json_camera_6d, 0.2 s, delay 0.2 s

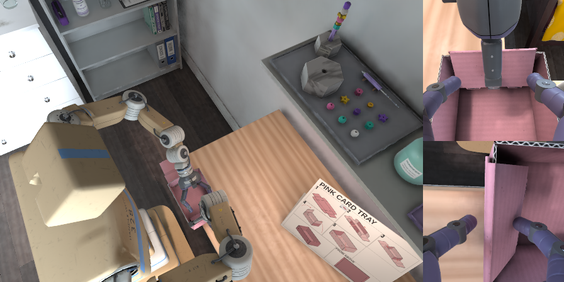R -19 320 1244, -7 39 92, -51 -81 30, 40, tips 0 -27 146, 0 30 147. L -47 256 1223, 36 88 32, -86 44 -26, 74, tips 0 46 147, 0 -45 147. Base. Camera 2058, 3 -47 -88
{"right": {"position": [-0.019, 0.320, 1.244], "rotation": [-0.859, 0.445, -0.254, -0.507, -0.808, 0.300], "gripper": 0.040, "thumb": [0.000, -0.027, 0.146], "index": [0.000, 0.030, 0.147]}, "left": {"position": [-0.047, 0.256, 1.223], "rotation": [0.370, 0.187, -0.910, -0.859, 0.443, -0.257], "gripper": 0.074, "thumb": [0.000, 0.046, 0.147], "index": [0.000, -0.045, 0.147]}, "base": [0.000, 0.000, 0.000]}

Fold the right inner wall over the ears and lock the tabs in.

{"right": {"position": [-0.019, 0.320, 1.242], "rotation": [-0.859, 0.442, -0.259, -0.507, -0.805, 0.306], "gripper": 0.038, "thumb": [0.000, -0.026, 0.146], "index": [0.000, 0.029, 0.147]}, "left": {"position": [-0.054, 0.246, 1.227], "rotation": [0.382, 0.214, -0.899, -0.859, 0.441, -0.260], "gripper": 0.074, "thumb": [0.000, 0.046, 0.147], "index": [0.000, -0.045, 0.147]}, "base": [0.000, 0.000, 0.000]}
